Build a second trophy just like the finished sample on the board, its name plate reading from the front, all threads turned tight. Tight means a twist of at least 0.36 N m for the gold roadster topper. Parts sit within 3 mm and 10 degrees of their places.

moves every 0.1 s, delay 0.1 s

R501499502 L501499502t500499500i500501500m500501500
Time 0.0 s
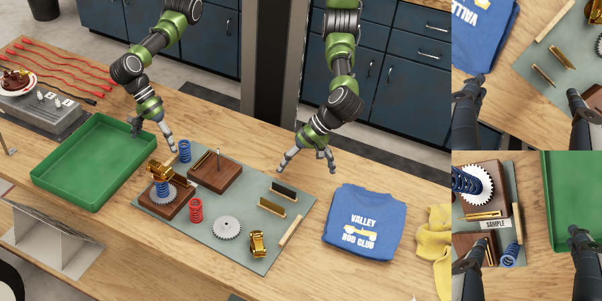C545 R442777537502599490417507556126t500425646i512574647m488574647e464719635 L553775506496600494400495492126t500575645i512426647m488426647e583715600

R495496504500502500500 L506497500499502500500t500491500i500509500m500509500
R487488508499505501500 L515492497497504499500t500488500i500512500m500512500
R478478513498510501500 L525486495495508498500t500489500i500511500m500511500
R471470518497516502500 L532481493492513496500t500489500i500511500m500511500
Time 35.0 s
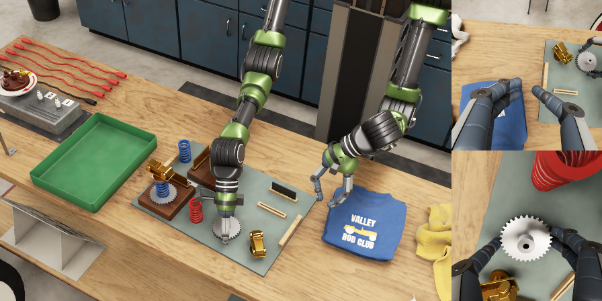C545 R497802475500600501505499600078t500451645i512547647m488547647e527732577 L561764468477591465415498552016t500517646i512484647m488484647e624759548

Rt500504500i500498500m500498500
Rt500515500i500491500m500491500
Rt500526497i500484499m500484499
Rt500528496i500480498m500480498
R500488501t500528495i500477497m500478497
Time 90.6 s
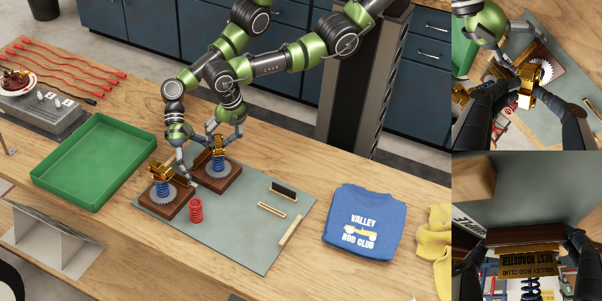C545 R477799534557573462556500583116t500431646i512564647m488564647e519721622 L491766524468595499595532508020t500519645i512483647m488482646e575696559

L503498501500528502500
L503497501500528502500
L502497501499528502500
L502497501499528502500
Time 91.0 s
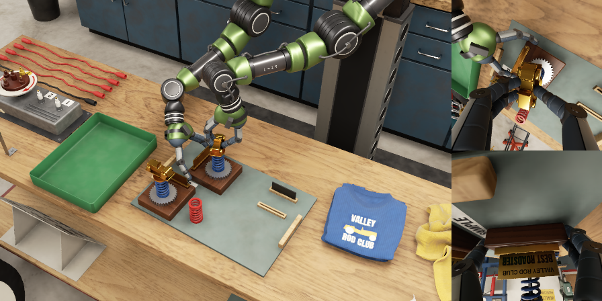C545 R477799534557573462556500583116t500431646i512564647m488564647e519721622 L491766524469595508593532481020t500519645i512482647m488482646e574696558

L502496501499528502500
L502496501500527502500
L502496501500525502500
L502496501500523502500
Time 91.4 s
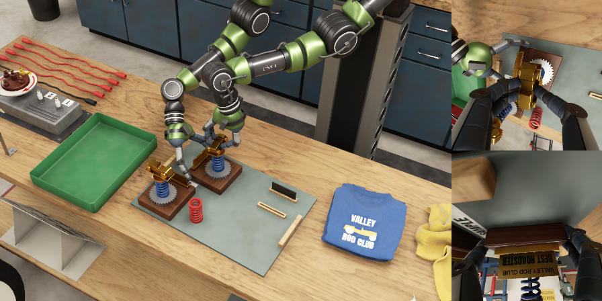C545 R477799534556573462556500583116t500431646i512564647m488564647e519721622 L491766524473595517583532455020t500520645i512483647m488483646e574695558

L503496501499517502500m500516494
L503496501499512502500m500517493
L503496502499508502500
L503496502500506502500
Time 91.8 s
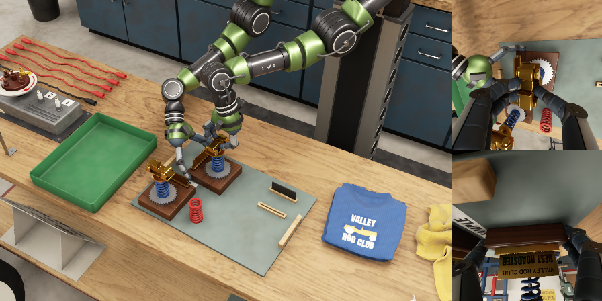C545 R477799534556573462556500583116t500431646i512564648m488564647e519721622 L490766524476595522574532440020t500520645i512482647m488483646e573694558

L504496502500505502500
L504496502500505502500
hold
hold
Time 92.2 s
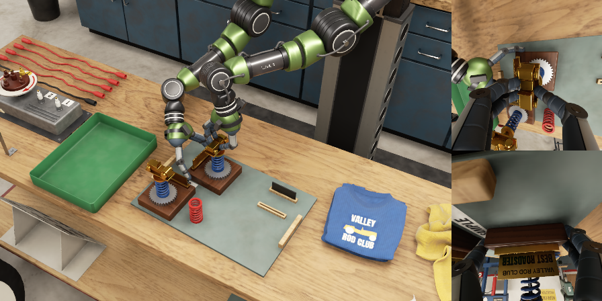C545 R477799534556573461557500582116t500431646i512564648m488564647e519721622 L490766524478595522571532437020t500520645i512482647m488484646e573693558

L504496502
hold
hold
R503498502500500500500
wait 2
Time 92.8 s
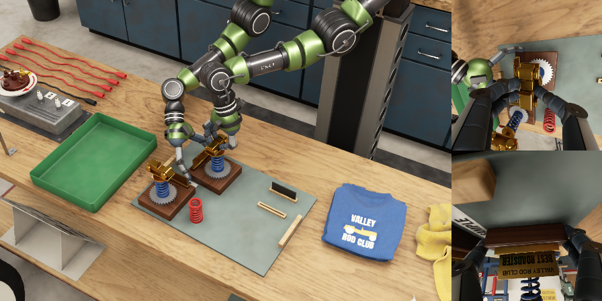C545 R476799534556573461557500582116t500431646i512564648m488564647e520721623 L490766524478595523571532437020t500520645i512482647m488484646e572693558

hold
Rt500513503i500485502m500484502 Lt500477490i500518493m500515494
R503499501500498500500t500502501i500498501m500497501 L504496502t500490496i500506497m500503498
R503499500t500499500i500501500m500501500 Lt500509500i500489500m500487501
Rt500498500i500503500m500503500 Lt500519501i500483500m500479501
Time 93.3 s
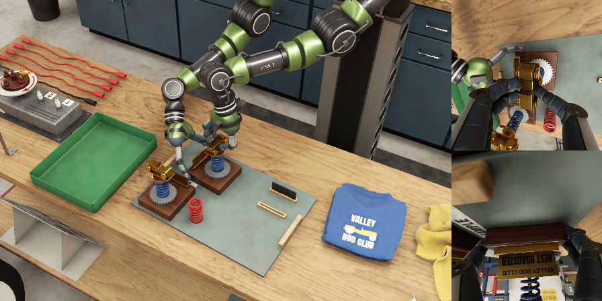C545 R477799534556573461557500582117t500430645i512564648m488564647e520721623 L490766524478595523570532436020t500520645i512482647m488484646e573693558

Rt500497500i500503500m500504500 L505497502500501502500t500521501i500480500m500478501
R503499501500499500500t500497500i500506500m500506500 Lt500515500i500486500m500486500
Rt500497501i500506500m500506500 Lt500505499i500493499
Rm500505500 Li500498500
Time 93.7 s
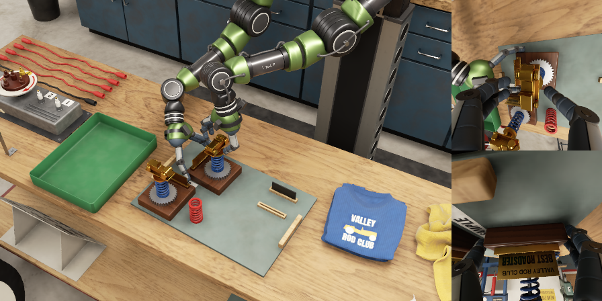C545 R477800534557573462556500583126t500426645i512569647m488569647e519721622 L490766524477595523569533436058t500539646i512464647m488463647e573694558

Rt500500501 Lt500499500
Ri500501499
Rt500502500
hold
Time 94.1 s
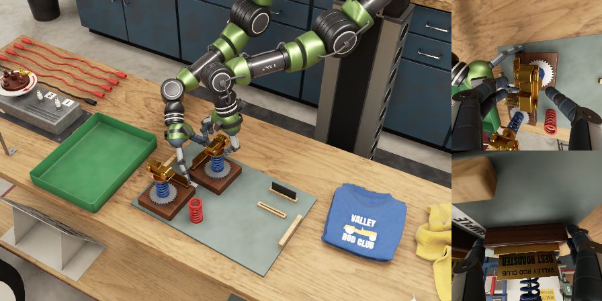C545 R477800534557573462556500583126t500424646i512573647m488574647e519721622 L490767524477595524569533436061t500539645i512462647m488461647e573694558

R501495502 L502490501
R499487504 L503484501
R496477506t500501500 L507478501500500501500
R493468507 L516472498
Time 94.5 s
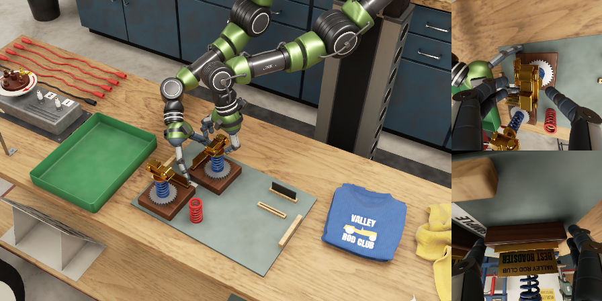C545 R476798535557573462556500583126t500425645i512574646m488574647e519721622 L491765524477594524569533436060t500539645i512462647m488461647e574695558

R486465511t500499500 L528472496
R473467519t500499500 L544480493
R461472527 L556492492m500501500
R453479532 L560501491
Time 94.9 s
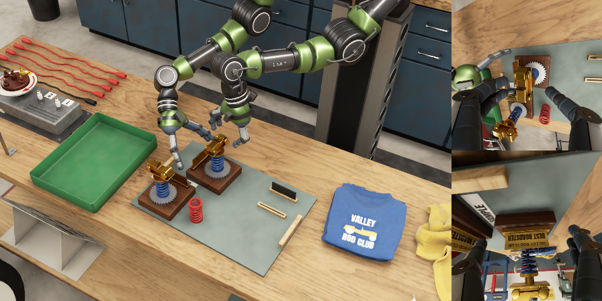C545 R470788538557573462556500583126t500425645i512574646m488574647e520722625 L499758523476594523569533436060t500539645i512462647m488461647e580702559

R454486532 L554504492
R462491527 L544505494
R473494520 L531504497
R485497512 L519503498
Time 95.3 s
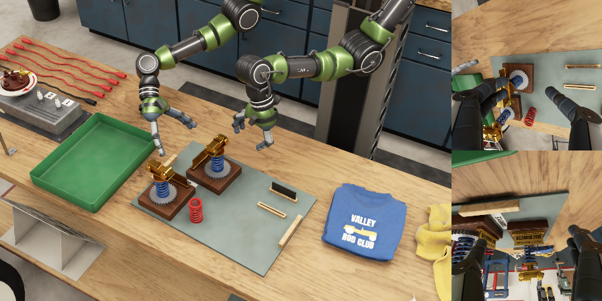C545 R456784548557573462556500583126t500425645i512574646m488574647e510718626 L515759520476594523569533436060t500539645i512462647m488462647e595714561

hold
hold
hold
hold
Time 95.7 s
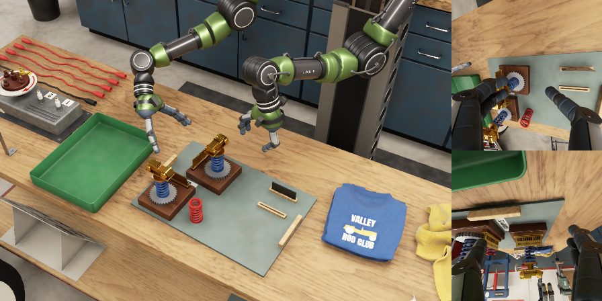C545 R453784549557573462556500583126t500425645i512574646m488574647e508717626 L517759519477594524569533436060t500539645i512462647m488462647e596714561

hold
hold
hold
R503498500
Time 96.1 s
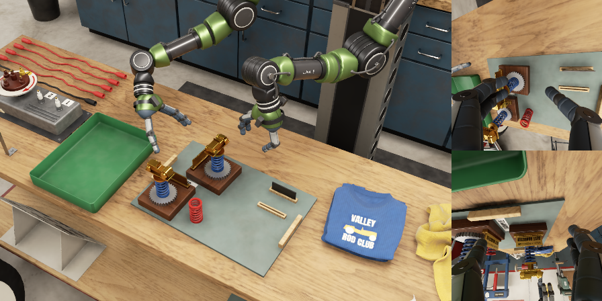C545 R453784549557573462556500583126t500425645i512574646m488574647e508717626 L517759519477594524569533436060t500539645i512462647m488462647e596715561

L502500501
hold
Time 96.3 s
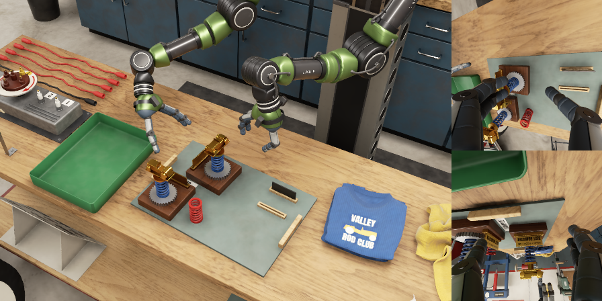C545 R453783549557573462556500583126t500425645i512574646m488574647e508717626 L517759519477594524569533436060t500539645i512462647m488462647e596714561

hold
hold
hold
hold
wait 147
done
